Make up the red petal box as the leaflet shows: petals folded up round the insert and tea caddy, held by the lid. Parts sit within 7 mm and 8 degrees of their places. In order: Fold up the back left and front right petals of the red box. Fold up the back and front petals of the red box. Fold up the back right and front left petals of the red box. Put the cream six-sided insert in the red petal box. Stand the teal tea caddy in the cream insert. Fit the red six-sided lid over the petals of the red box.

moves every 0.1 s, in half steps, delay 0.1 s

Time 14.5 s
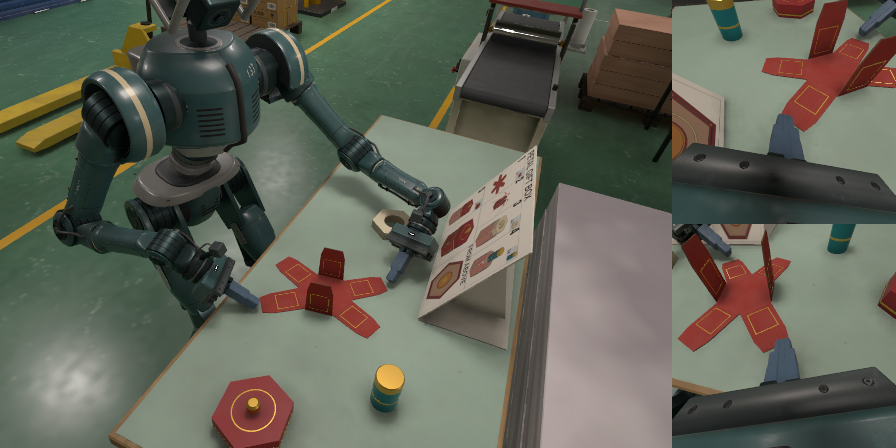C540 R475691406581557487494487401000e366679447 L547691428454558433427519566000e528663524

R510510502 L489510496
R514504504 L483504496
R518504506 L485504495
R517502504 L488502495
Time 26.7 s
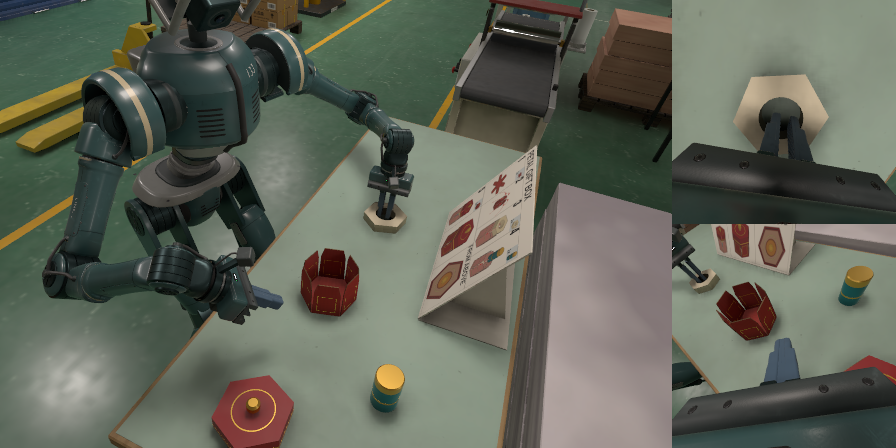C540 R489664385571563531539501408000e390666395 L548692493497599489406500533012e532650569

L460500564513500497500
L460500561513500497500
L463500556510500496500
L473500545509500498500
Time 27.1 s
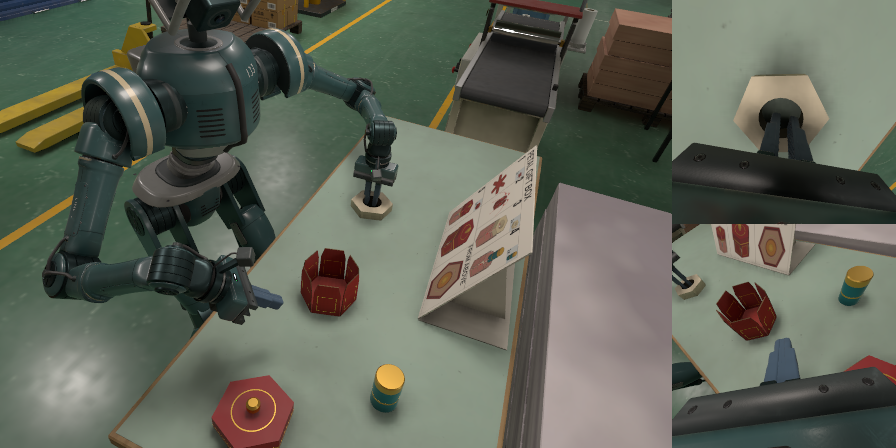C540 R489664385571563531539501408000e390666395 L539692506500600498406500533012e529644580

L490500516
L506500489
L510500484
hold
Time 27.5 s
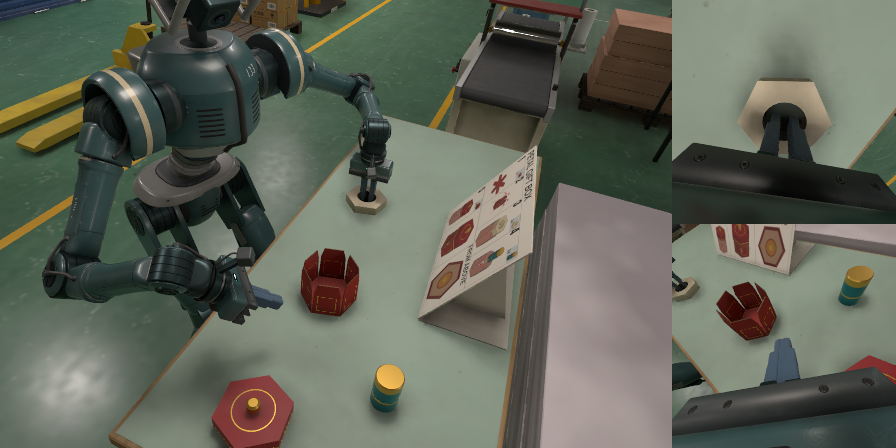C540 R489664385571563531539501408000e390666395 L538692508500600501406500533012e529641583

hold
hold
L500500500500500500526
L500498500
L500496500
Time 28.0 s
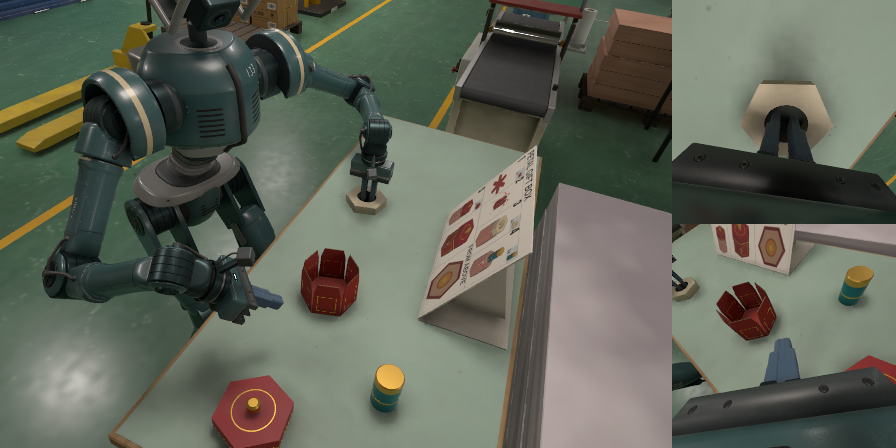C540 R489664385571563531539501408000e390666395 L538692508500600501406500533016e529642582

L502492499
L500476500
L497456497497500500500
L491436489488502505500e504482507
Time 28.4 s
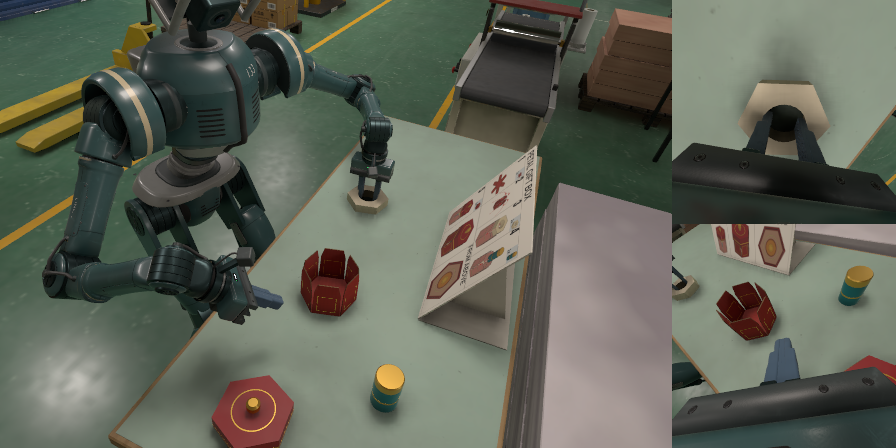C540 R489664385571563531539501408000e390666395 L538689508500600501406500533032e529641581

L483424480477504510500e499474517
L478422477471504512500
L476426473466504513500
L475426471465504514500
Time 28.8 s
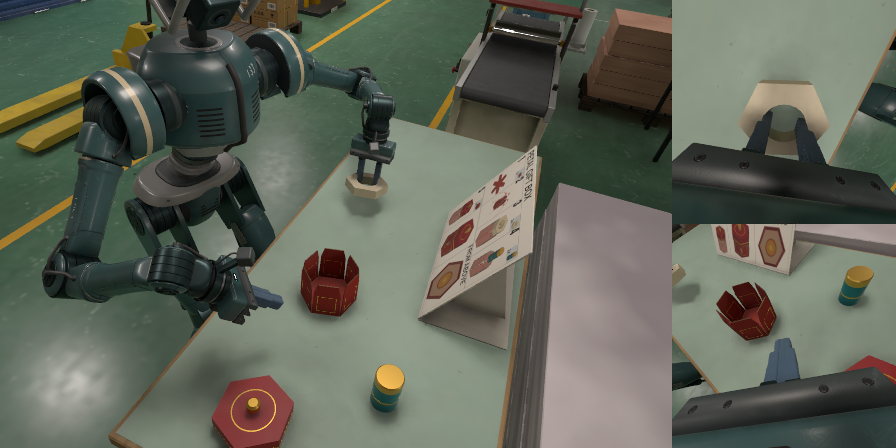C540 R489664385571563531539501408000e390666395 L535674504495599487406500535033e530636584

L475426471465504514500
L473426465466506513500
L472428455468510512500
L469434437471516509500e523552451
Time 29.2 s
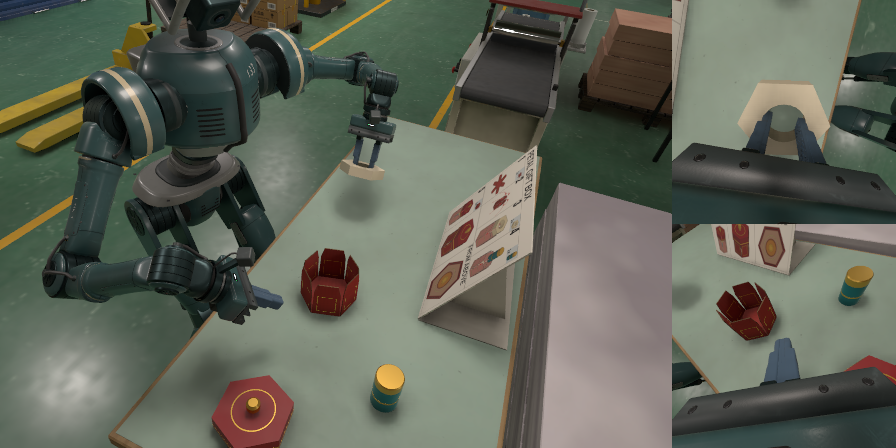C540 R489664385571563531539501408000e390666395 L530659498484592463408499538033e528628590

L467446420477522504500e543570410
L468466408487528498500e554566376
L472484403496532493500
L476502402504534489500
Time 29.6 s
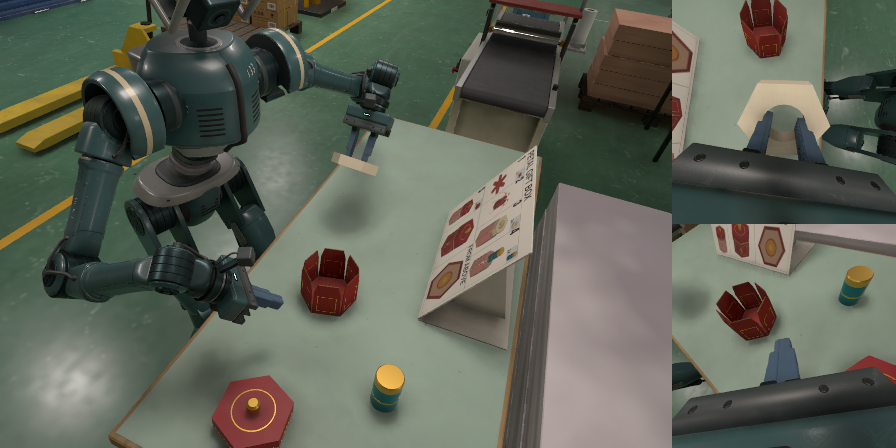C540 R489664385571563531539501408000e390666395 L523648482475584452414503552032e536640573

L480512406508532485500
L484518411511530482500e527488379
L485522415513528481500e524466397
L489526420514528480500e517462403
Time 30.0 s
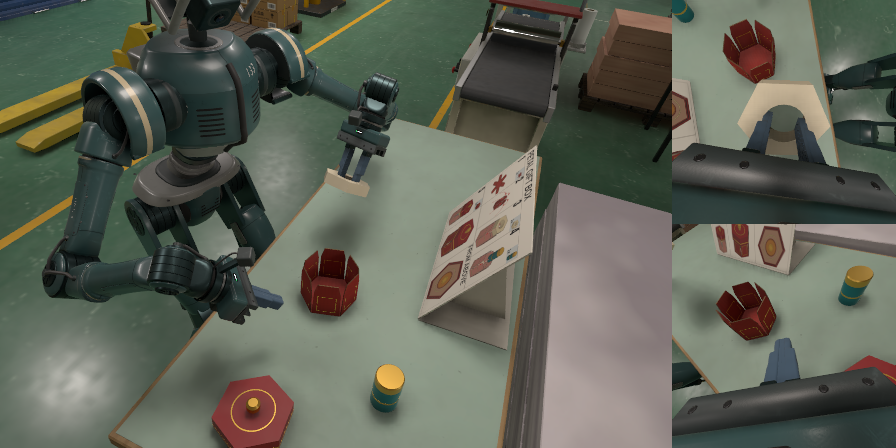C540 R489664385571563530539501408000e390666395 L518649462473589464430508571032e543642544

L490528421514528480500e510458404
L490530421516526481500e500462405
L490530421516526481500e494458407
L492528420516526481500e485456407
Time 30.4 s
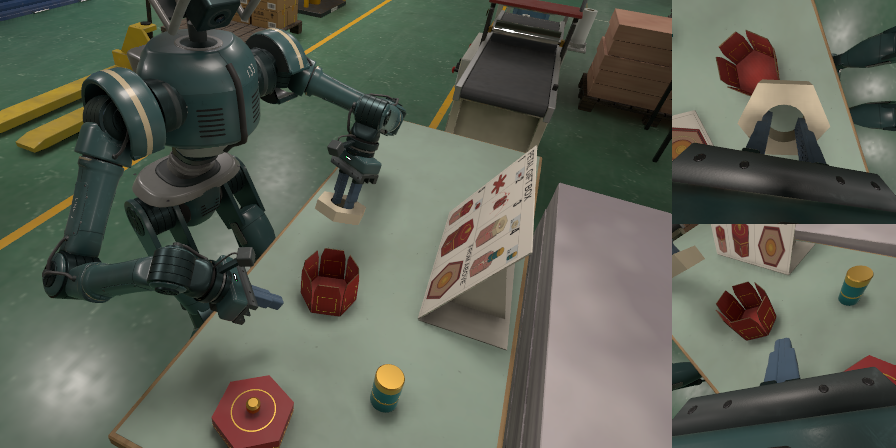C540 R489664385571563531539501408000e390666395 L516655446481596479447508585033e545634523

L493528422514526483500e474464403
L492528420513528481500
L491528423513528481500
L493522434512522484500
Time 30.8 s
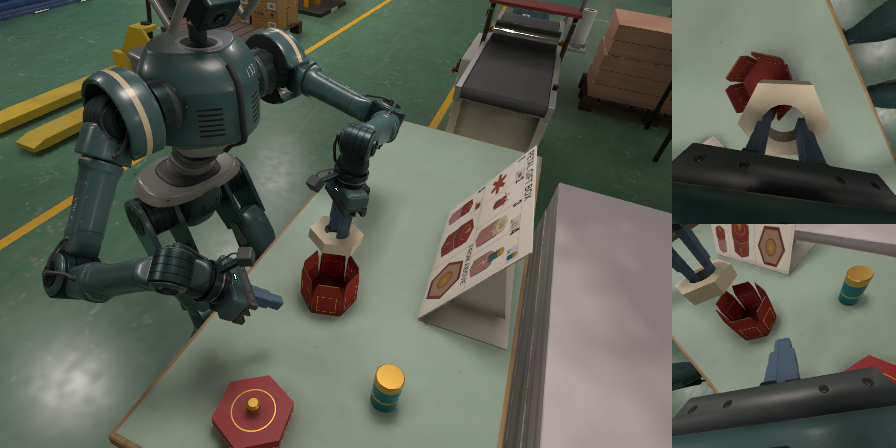C540 R489664385571563531539501408000e390666395 L514661429491599493466503594033e540626502

L495518449511516488500
L499510472505510493500
L499504490
R500500500
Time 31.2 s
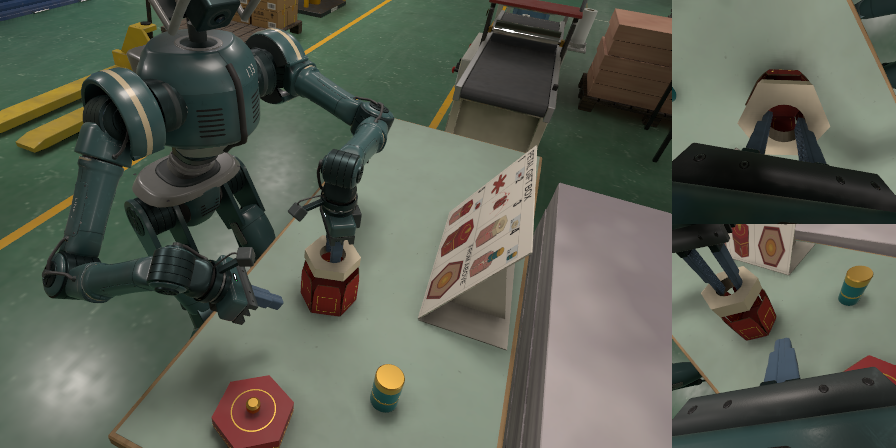C540 R489664385571563531539501408000e390666395 L513665418500600502479498598033e532622489

hold
hold
L500510500499498498500
L501522502
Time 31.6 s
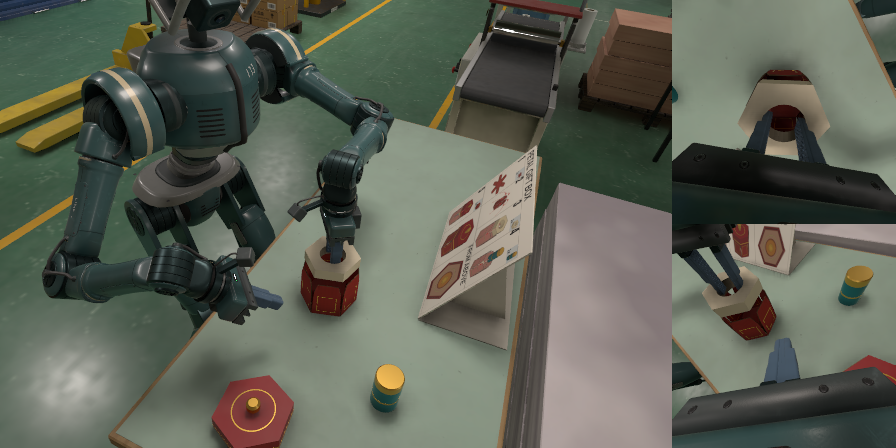C540 R489664385571563531539501408000e390666395 L513665418501600501479499598033e532622489

L501530502499498498500
L500530500
L500540500
L502552499
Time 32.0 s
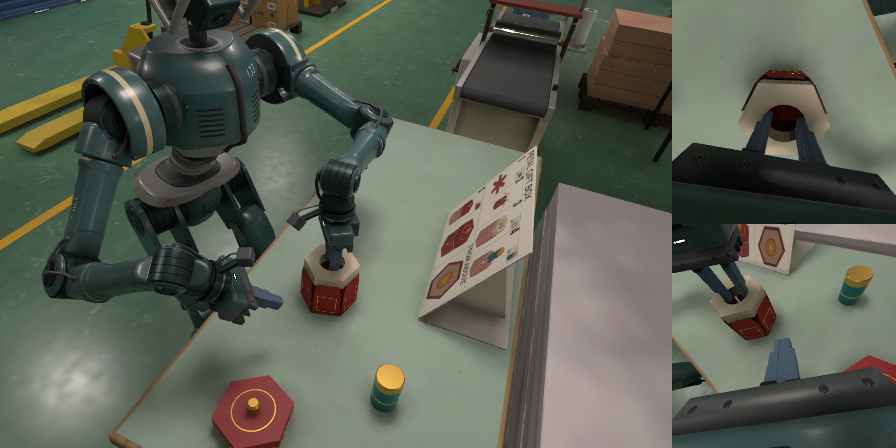C540 R489664385571563531539501408000e390666395 L513671418502600500478500598033e532625490

L502562499
L500562500
L501556502
L500548500
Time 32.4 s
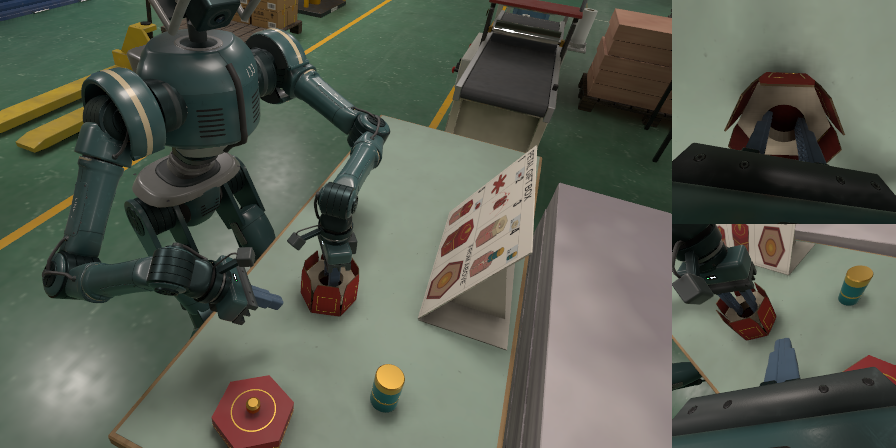C540 R489664385571563531539501408000e390666395 L513684418501600500478500598033e531630490

L500538500
L500528500
L500514500
hold
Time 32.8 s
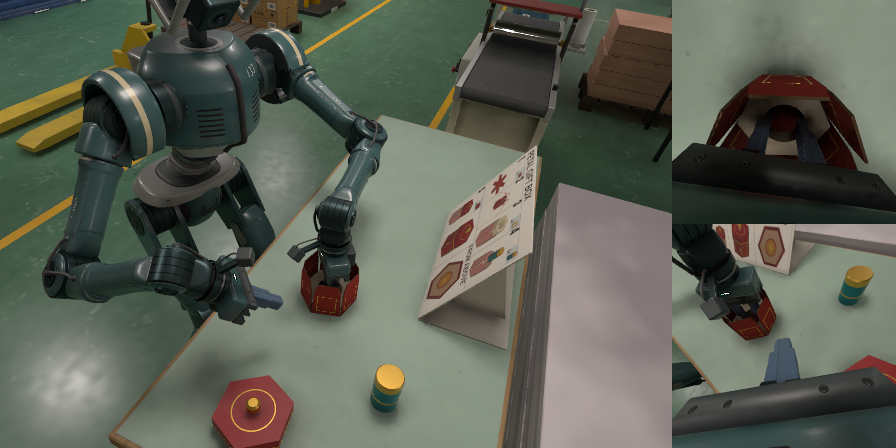C540 R489664385571563531539501408000e390666395 L513691418501600500478500598033e530634491

hold
R525502486498506504540 L500504500500500500490
R549504471499512508540 L500498500
R570506458498520513540 L500472500500500500494
R580508452496524514540 L500440500
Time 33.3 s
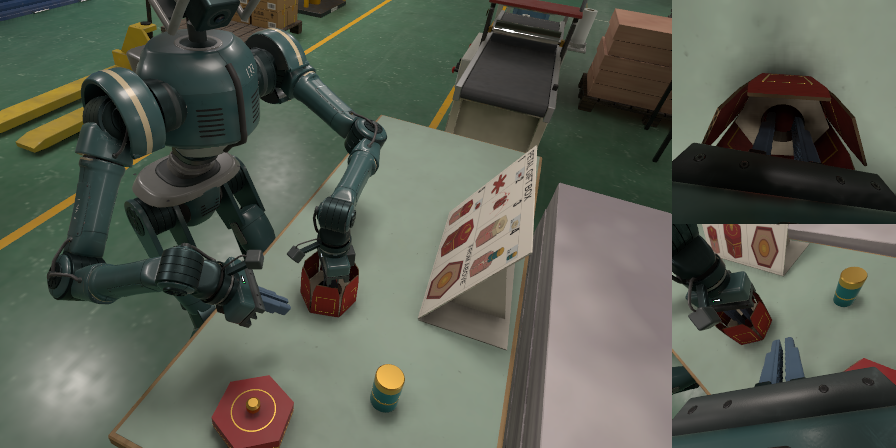C540 R493664382570565527535501406010e395665393 L513691418501600500478500598023e530634491

R586506449496526514540e589478487 L500418500
R586506447496526514540e593476491 L501410502e507464496
R586506447495524512537e591470492 L501412507498498504500
R585506448496522511500e587466496 L504422517496496511500
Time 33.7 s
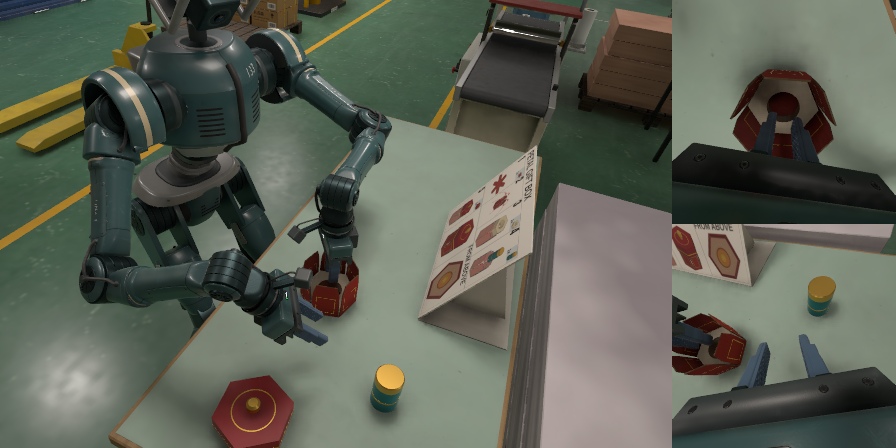C540 R511666372567573514518502402046e413660390 L513676418502600500478500598022e532627490

R586504449497518505500 L514448535491492521500
R583504452497512500500 L520476551488490529500
R567504461499508496500 L523490557485488534500
R549504471499504493500 L521490558485486534500
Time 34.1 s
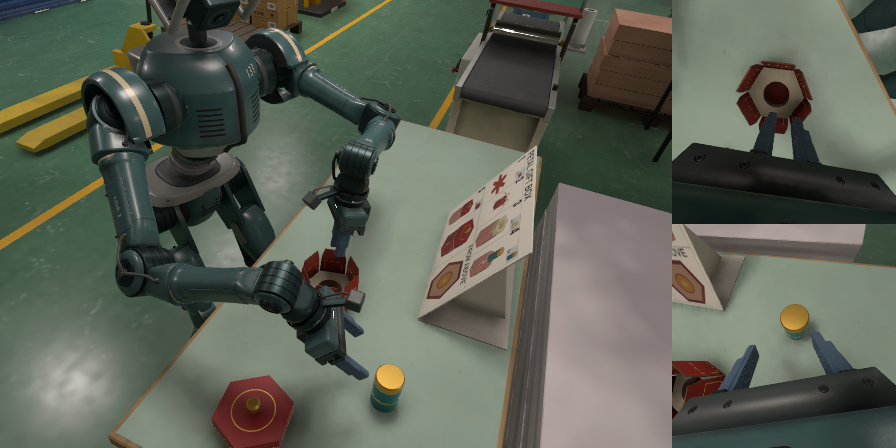C540 R529667361564576505506501400074e430652389 L515664425488599494473503596022e538627499

R525502483 L521488558485486534500
L523488560486488536500
L524488558486488536500
L523486557485488534500
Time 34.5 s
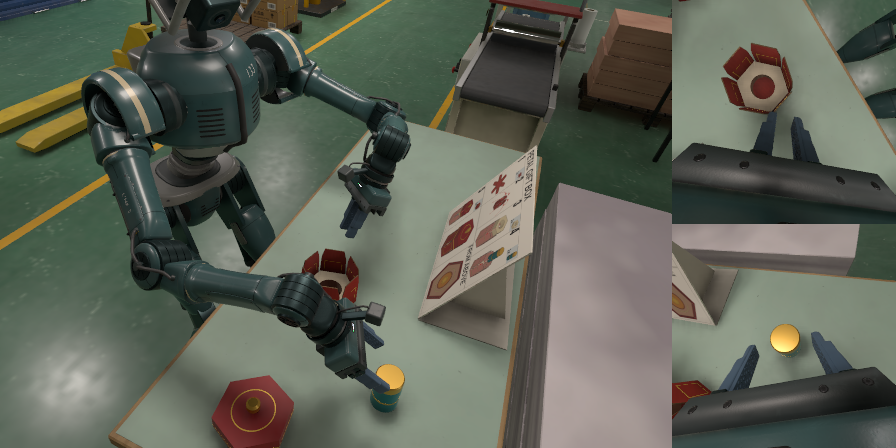C540 R535667357567575503504501400074e436649390 L520662437465592481462505593022e545634519

L524486558485488534500
L524486558486488533500
L524484558486488533500
L524484556486488533500
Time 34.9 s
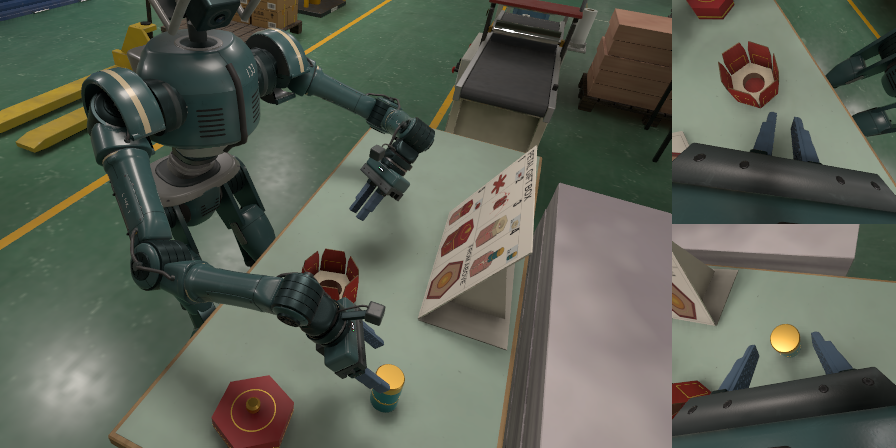C540 R535667357567574503504500400074e436649390 L525659449446577467453504588022e545639538

L523486551488490532500
L520488544488490526500
L511492525493494517500
hold
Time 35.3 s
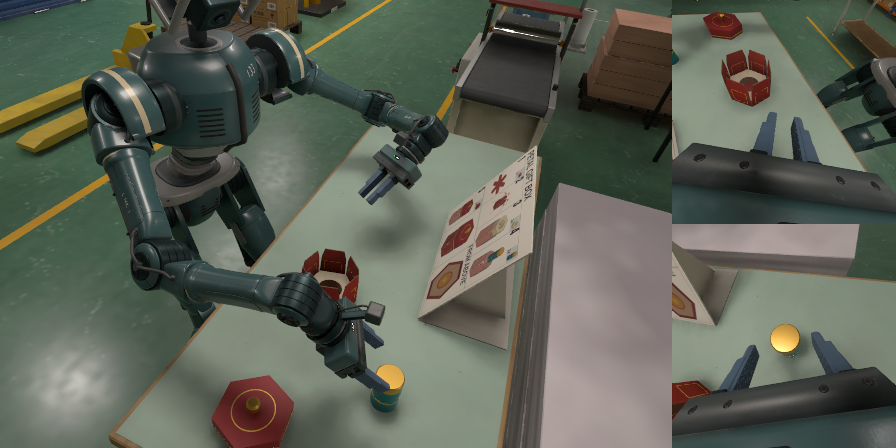C540 R535667357567574503504500400074e436649390 L530656460434560456445501584022e542642553

hold
hold
hold
R511518501
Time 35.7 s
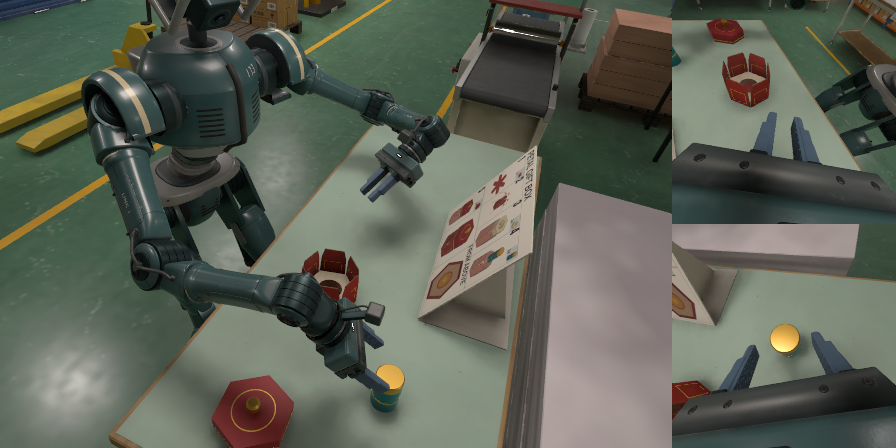C540 R535667357567574503504500400074e436649390 L531655461432558455445500583022e542642554

R520534501
R524542503
R523536502
R521532500
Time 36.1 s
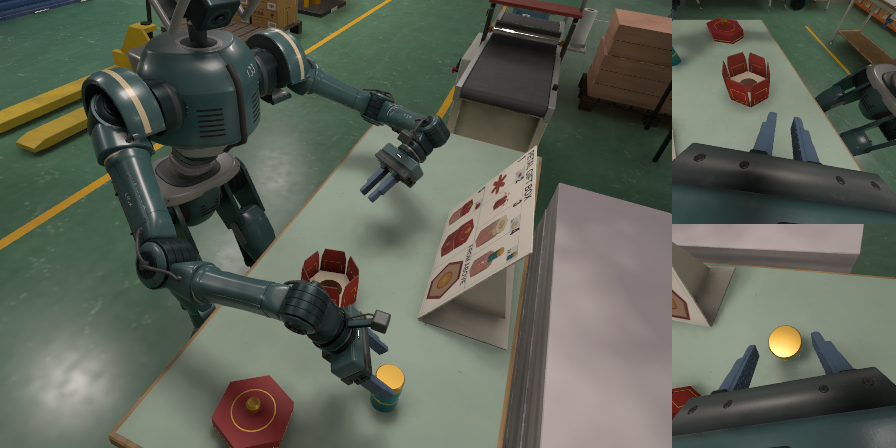C540 R538672357567574503504500400074e438649391 L531655461432558455445500583022e542642554

R518528500
R511518501
R504508502
hold
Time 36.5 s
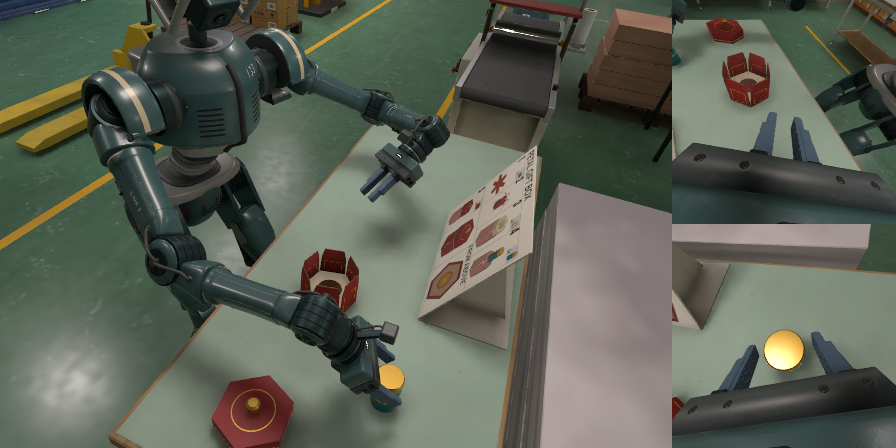C540 R542678357567574503504500400074e441648393 L531655461432558455445500583022e542642554

hold
R490484498
R480470499
R475460498e481506493
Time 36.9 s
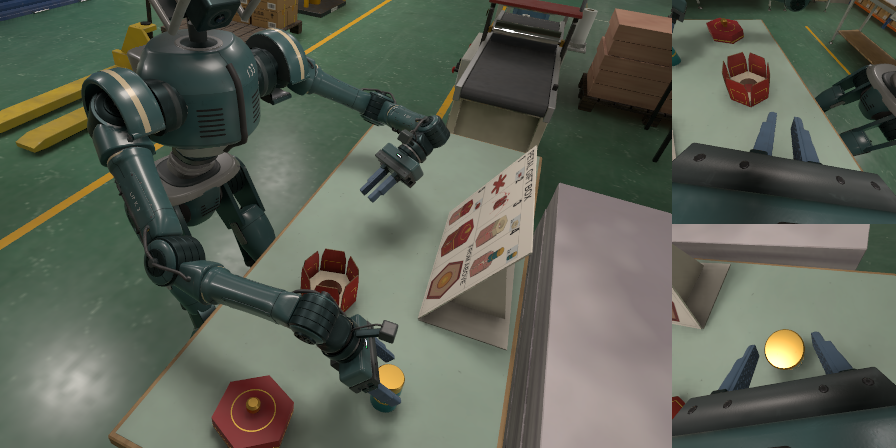C540 R541676357567574503504500400074e441649393 L531655461432558455445500583022e542642554

R474460501
R479462500
R483472499
R490484498
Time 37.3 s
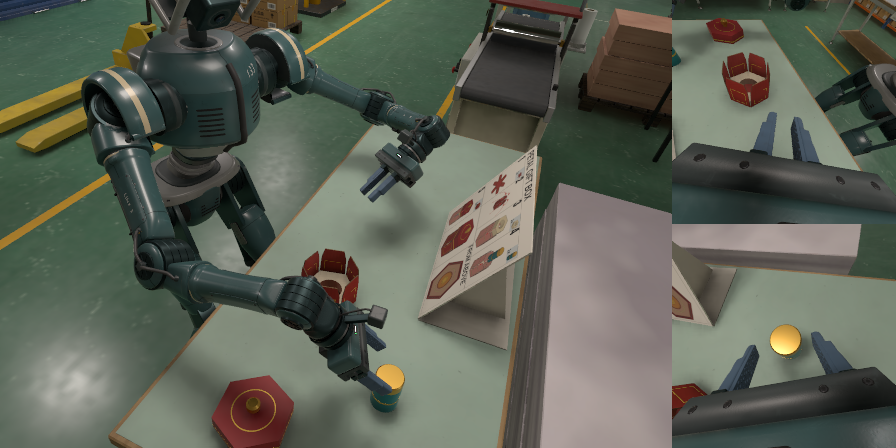C540 R536669357567574503504500400074e437649391 L530655461432558455445500583022e542642554

hold
hold
hold
R510516502
R520532501
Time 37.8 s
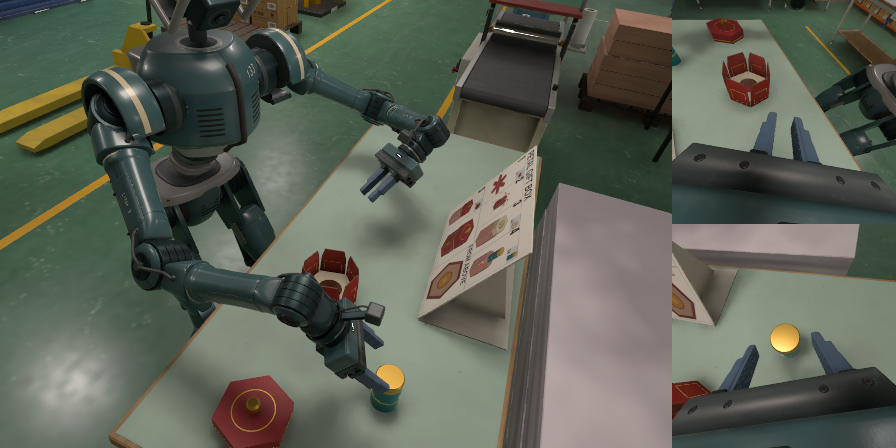C540 R535667357567574503504500400074e436649390 L530655461432558455445500583022e542642554

R525540502
R524536500
R521534500
R517528501
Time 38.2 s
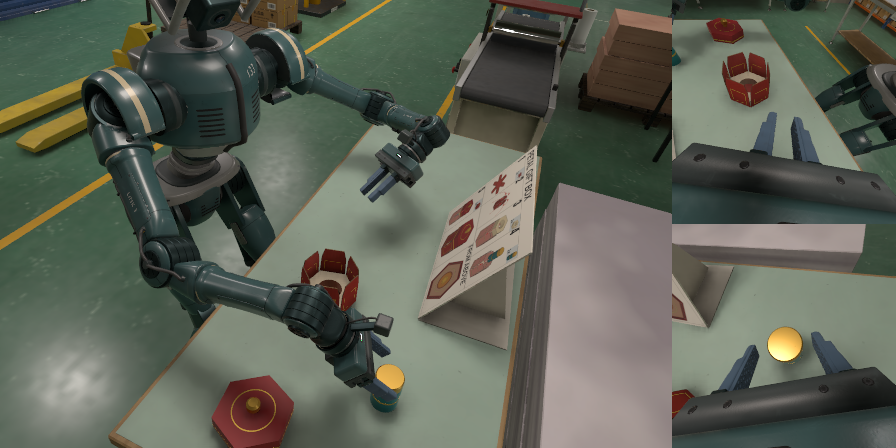C540 R540675357567574503504501400074e439649392 L530655461432558455445500583022e542642554

R510518502
hold
hold
hold
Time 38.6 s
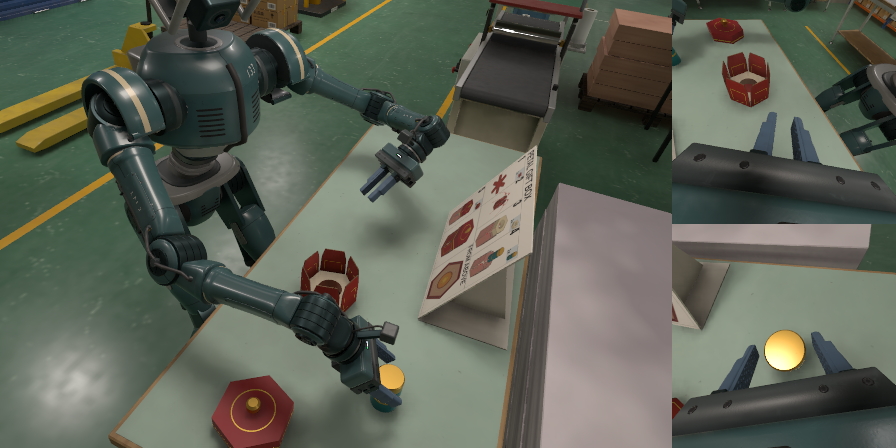C540 R542678357567574503504500400074e441649393 L530655461432558455445500583022e542642554

R490486498
R482470497
R476460500 L500500500
R474458501
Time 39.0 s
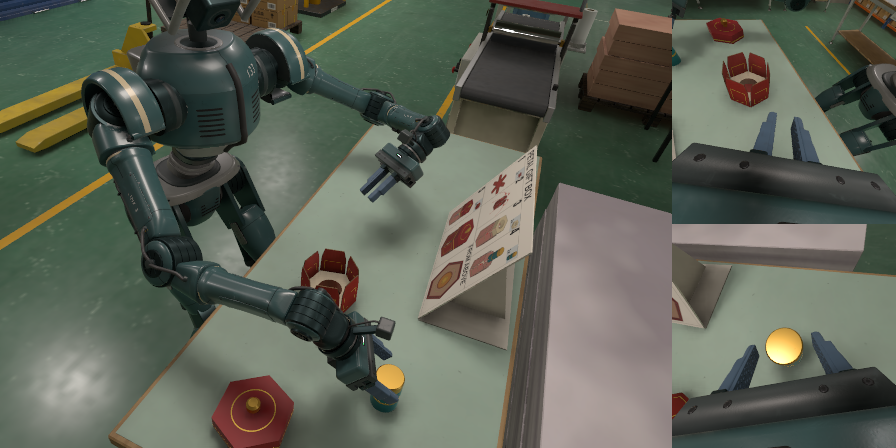C540 R540675357567574503504500400074e440649392 L530655461432558455445500583022e542642554

R477462498
R483470499
R492484499
R497494500
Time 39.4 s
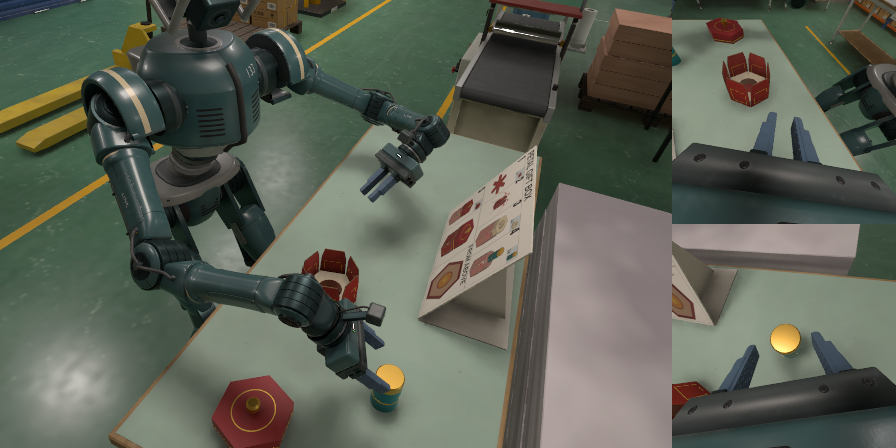C540 R535668357567574503504500400074e436649390 L531655461432558455445500583022e542642554

hold
hold
R510518499
R520534499e519504516
R525542502
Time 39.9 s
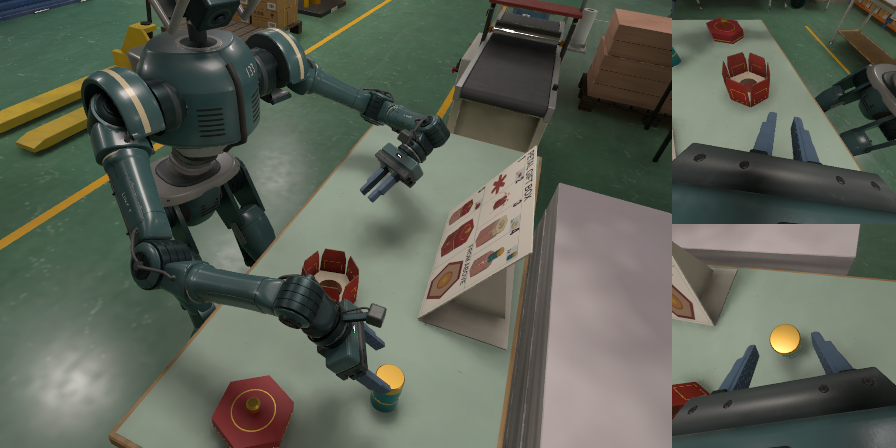C540 R536670357567574503504500400074e436649390 L530655461432558455445500583022e542642554

R523538502503500500500
R521534500
R518528500
R511518504
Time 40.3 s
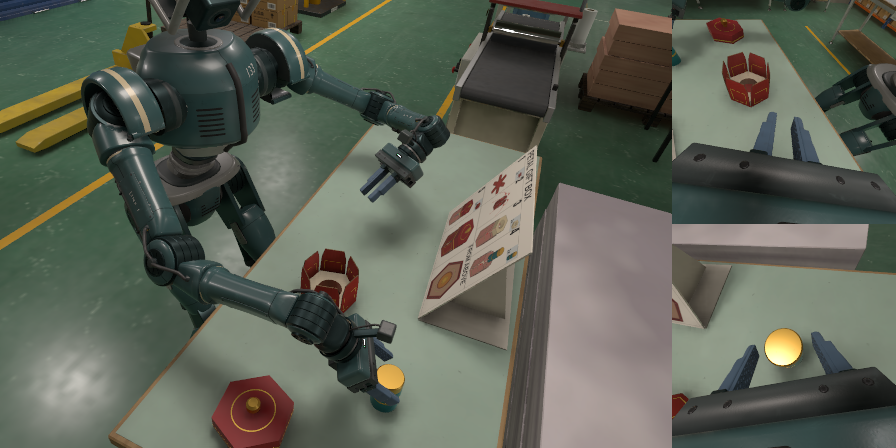C540 R541677357567574504504502400074e441648393 L531655461432558455445500583022e542642554

R503506500
hold
hold
R500500500500500500472
hold
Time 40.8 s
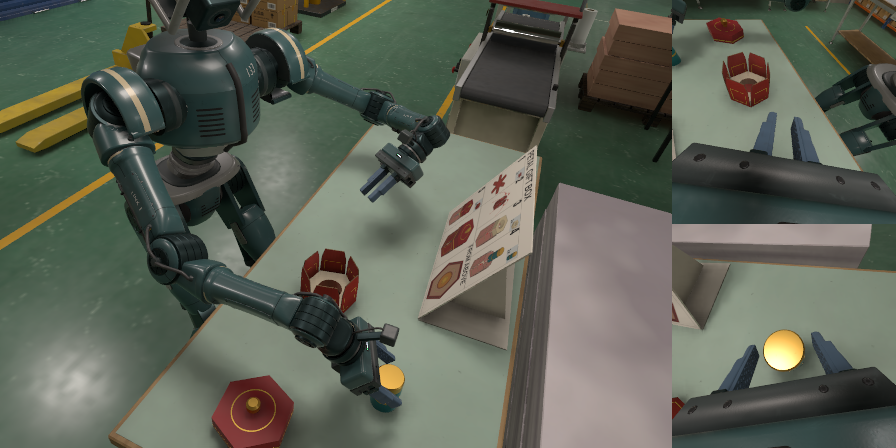C540 R542679357567574504504502400074e442648394 L531655461432558455445500583022e542642554

hold
hold
hold
hold
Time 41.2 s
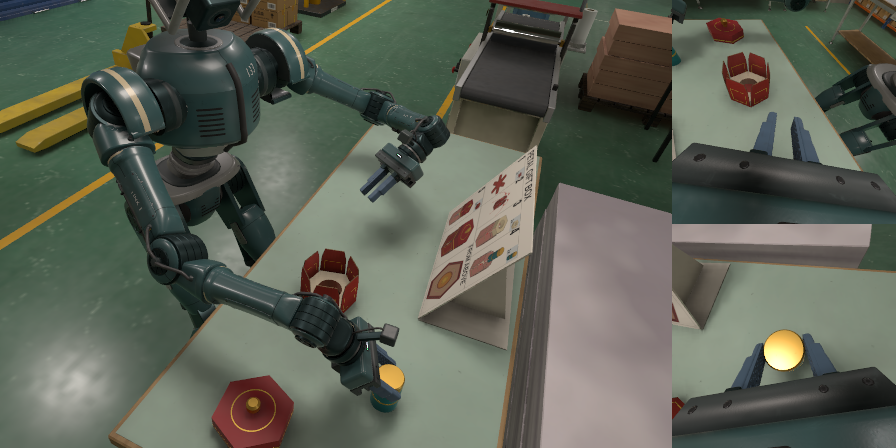C540 R542679357567574504504502400052e442648394 L531655461432558455445500583022e542642554

R500496500
R498476501500500500492
R497452508499498498500
R486442533499488498500
R474446559500476500500
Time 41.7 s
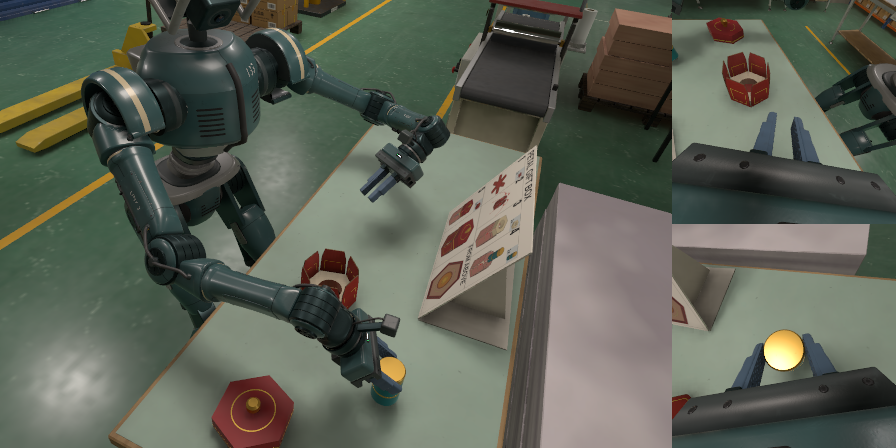C540 R541672359567574505506501400052e441648393 L531655461432558455445500583022e542642554

R465452578500468500500
R462456588500464500500e477520498
R461458592503464500500e481520503
R459460593503464500500
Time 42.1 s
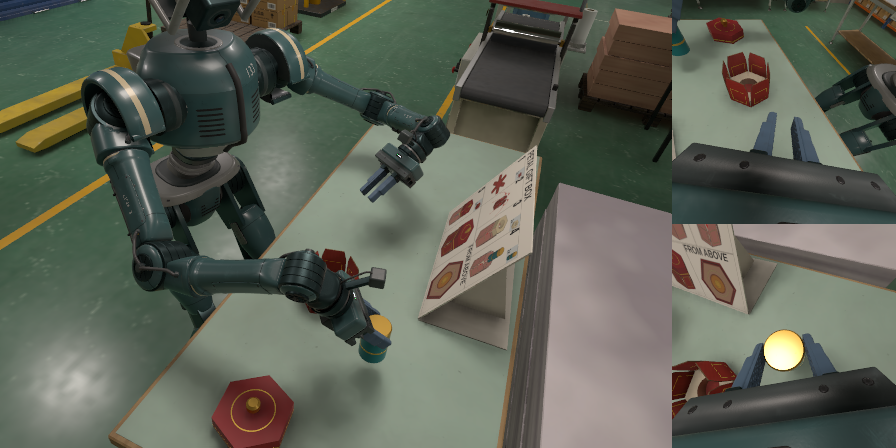C540 R534662375564574519528501404052e436651391 L531655461432558455445500583022e542642554

R456462593500462500500
R458466595500462500500
R456470596501464502500
R456476596503466500500e496516511
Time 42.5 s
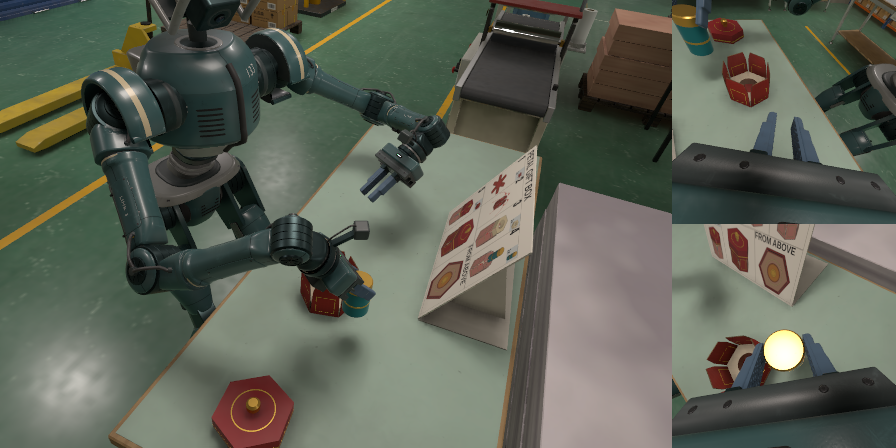C540 R525655395557574535552501414052e432653391 L531655461432558455445500583022e542642554

R456484596502466499500
R458492595500468500500
R465498578501474502500
R473500555503482500500
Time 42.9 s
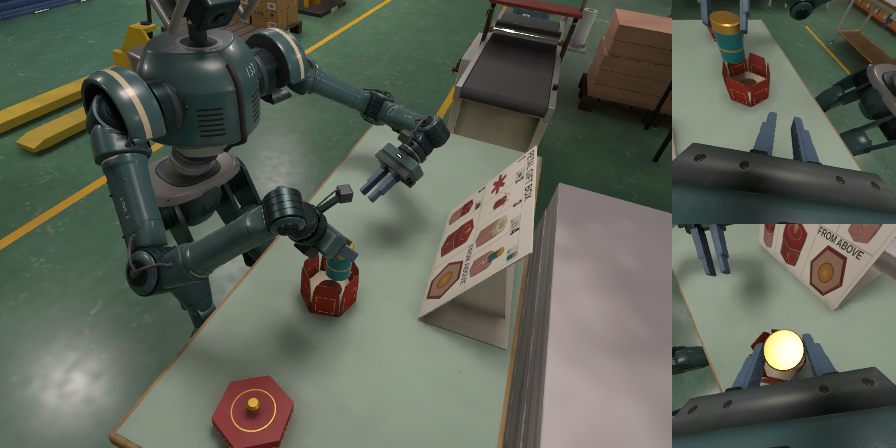C540 R517652412549574546568501427052e431657393 L531655461432558455445500583022e542642554

R486500530
R496500511500496500500
hold
hold
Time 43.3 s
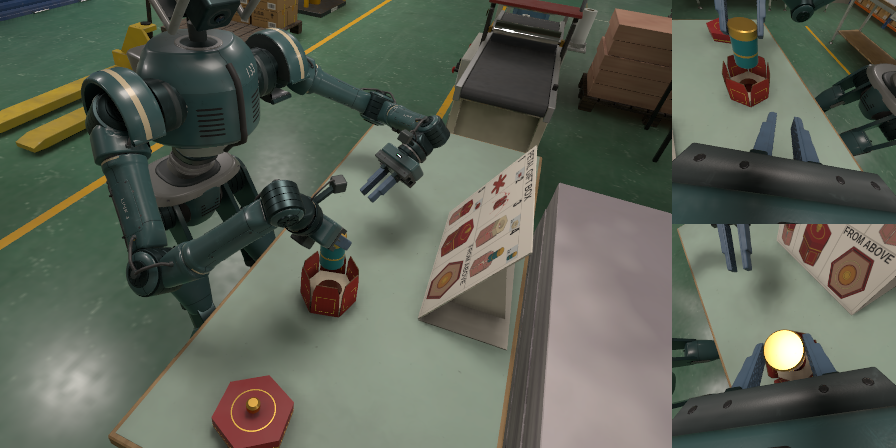C540 R514652420544574551574501433052e431658394 L531655461432558455445500583022e542642554

R502522499
R502548499e483524514
R500562497e478530517
R502560499502500499500
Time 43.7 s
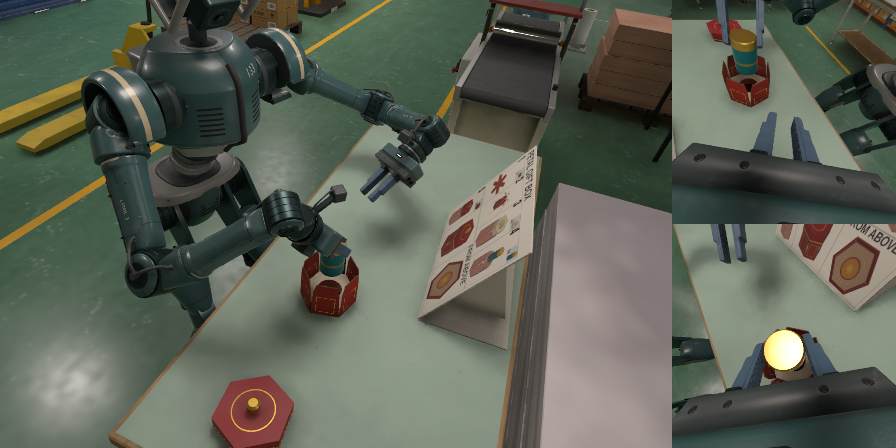C540 R514658420544574551574502433052e429660396 L531655461432558455445500583022e542642554

R502558499
R500552500
R499538498
R499526498
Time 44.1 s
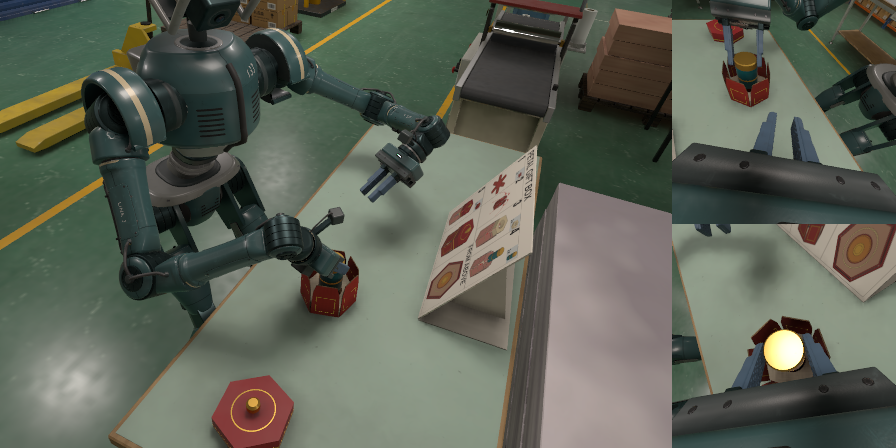C540 R514670420545573552574502433052e424665398 L531655461432558455445500583022e542642554

R499524498
R500526500
R500528500
R500528500
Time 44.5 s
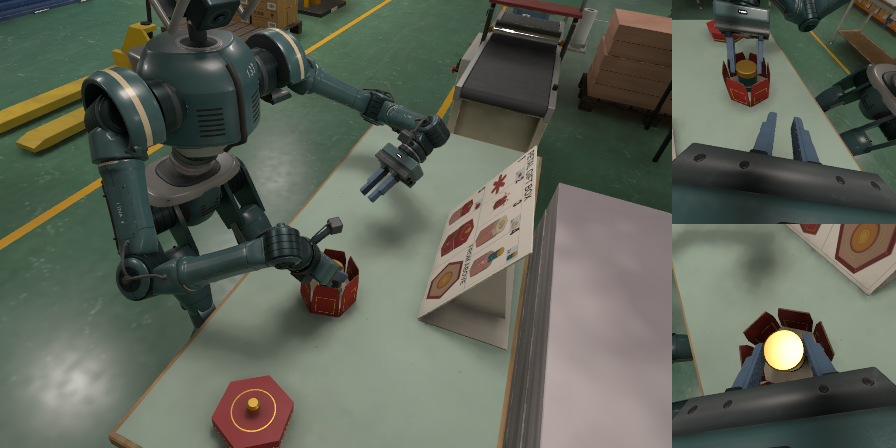C540 R514675419545573551574501433052e422667399 L531655461432558455445500583022e542642554

R500518500
R500506500
hold
hold
R500500500500500500500
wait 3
R500500500500500500510
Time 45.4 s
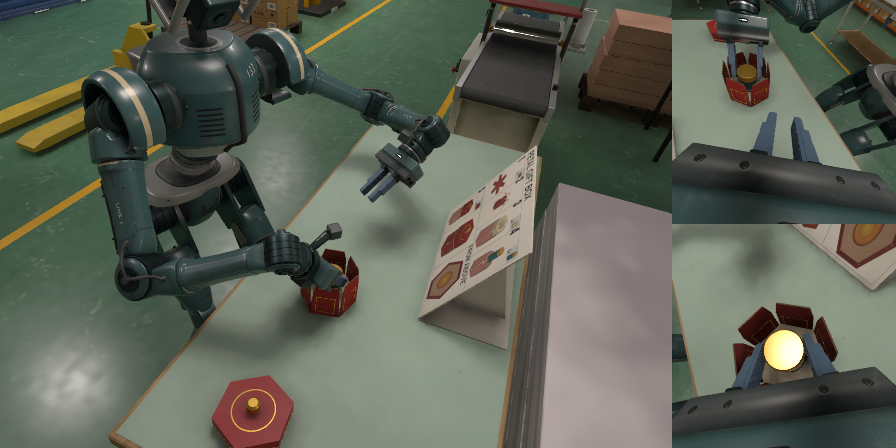C540 R514678420545573551574501433052e421668400 L531655461432558455445500583022e542642554

R500500500500500500507
hold
hold
R499490498
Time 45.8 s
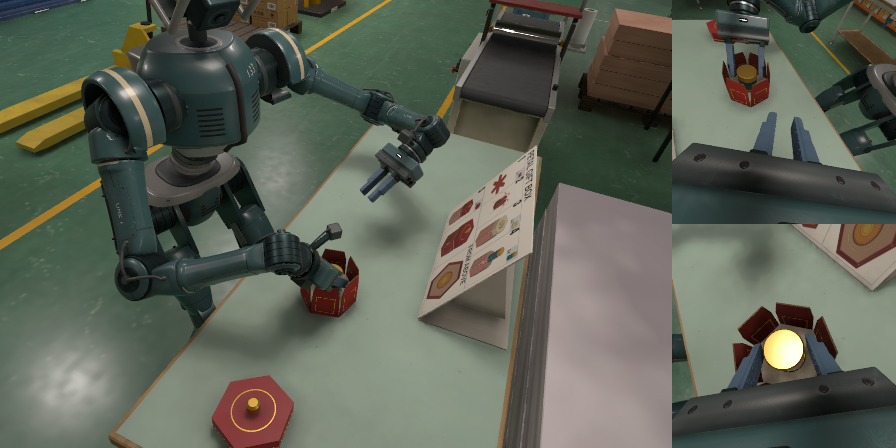C540 R514678419545573551574501433059e421668400 L531655461432558455445500583022e542642554

R496466495
R490446485500504500500
R481440466502510499500
R470456444502518496500
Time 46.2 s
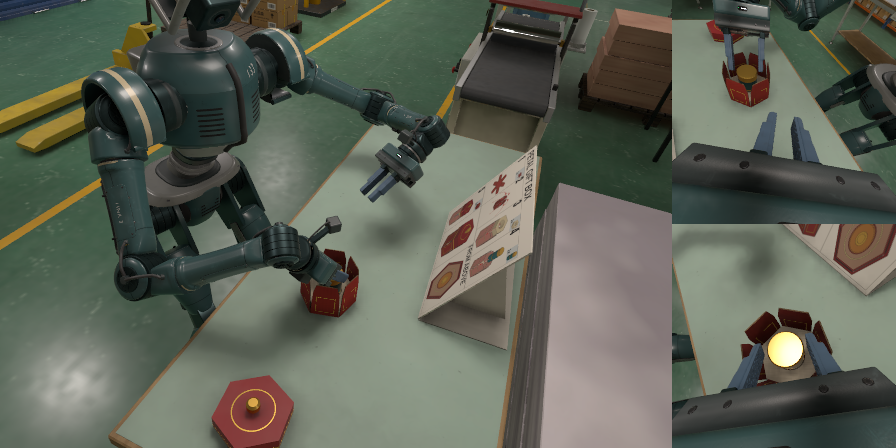C540 R514674419545573551574501433059e422666398 L531655461432558455445500583022e542642554

R460482421502528493500e441504487
R455506409503534492500e425512496
R453514403503536492500e421512500
R452514402502536490500e423508503
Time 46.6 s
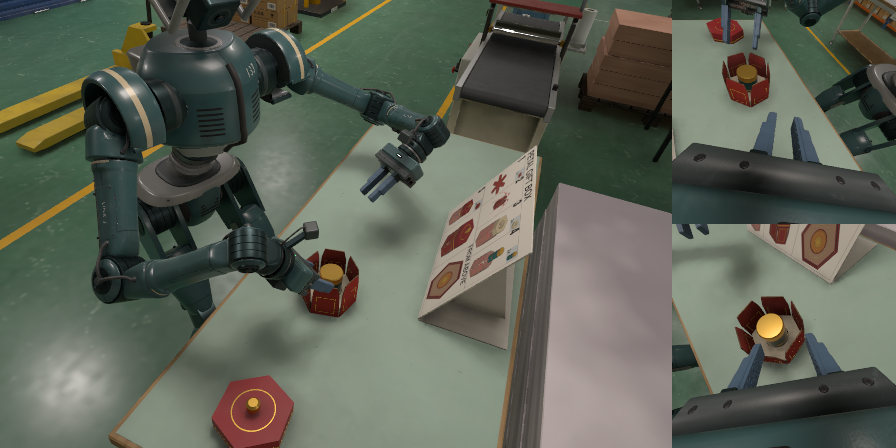C540 R505667403557570543560500420059e411666395 L531655461432558455445500583022e542642554

R452514402502534490500e429506506
R450514403501534492500e434504509
R450514403502536493500e441504511
R449512401502536493500e448504513
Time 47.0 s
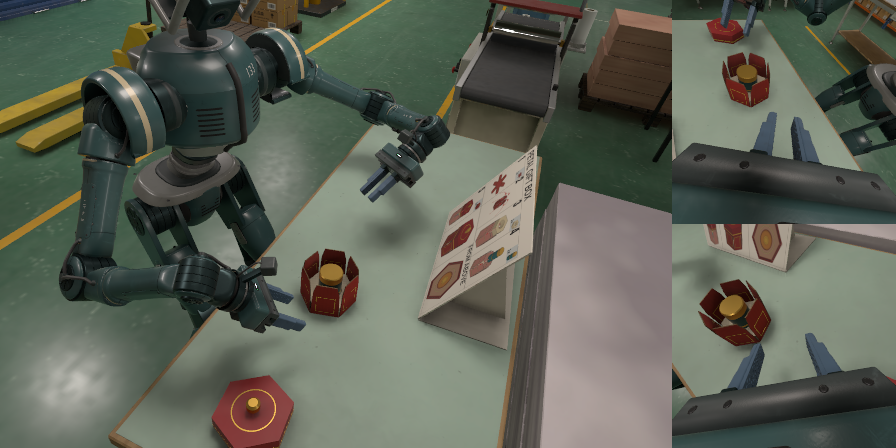C540 R495670382571565527538498407059e395667396 L531655461432558455445500583022e542642554

R449512401502536493500
R447512403502534493500
R447512403502534493500
R451510410502532493500
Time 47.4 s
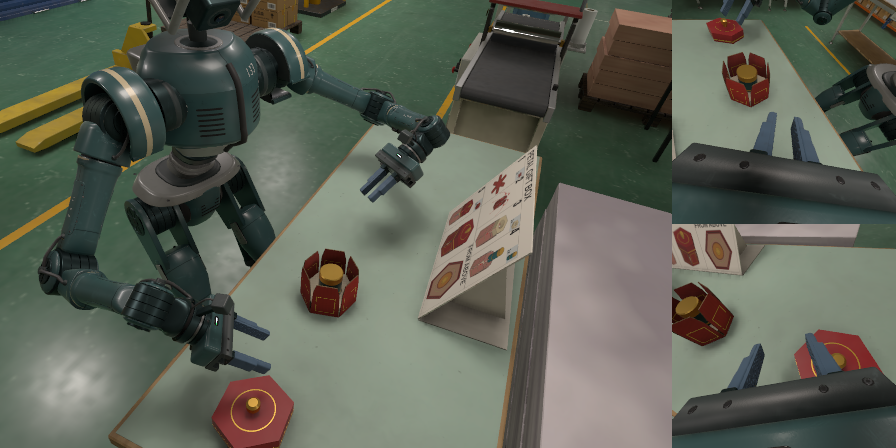C540 R484672362579561509512499401059e385668399 L531655461432558455445500583022e542642554

R460508429500526494500e487504509
R474506454500518497500
R489504478
hold
